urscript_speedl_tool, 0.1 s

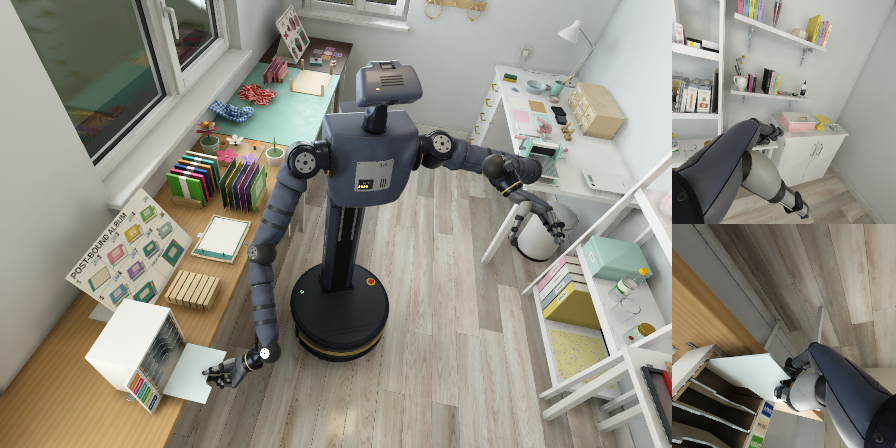R -319 1233 456, -97 -9 -24, -7 99 -8, 0, tips 15 40 124, 24 52 125, 6 54 125, -10 43 56, -22 42 51. L 585 713 644, -5 58 -81, -96 20 21, 96, tips 15 12 123, 21 -106 124, 4 -106 125, -13 -107 122, -28 -104 102. Base. Camera 1263, 6 74 68, 100 -8 0

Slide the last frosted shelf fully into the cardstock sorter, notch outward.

speedl(in_tool([0.008, 0.005, 0.019, 0.02, -0.08, 0.08]), a=5) # right
rq_move(254) # right
set_thumb([0.000, 0.000, 0.000]) # right
set_index([0.000, 0.000, 0.000]) # right
set_middle([0.000, 0.000, 0.000]) # right
set_ring([0.000, 0.000, 0.000]) # right
set_little([0.000, 0.000, 0.000]) # right
speedl(in_tool([0.000, 0.000, 0.000, 0.00, 0.00, 0.00]), a=5) # left
rq_move(0) # left
set_thumb([0.000, 0.000, 0.000]) # left
set_index([0.000, 0.000, 0.000]) # left
set_middle([0.000, 0.000, 0.000]) # left
set_ring([0.000, 0.000, 0.000]) # left
set_little([0.000, 0.000, 0.000]) # left
set_base([0.000, 0.000, 0.00])
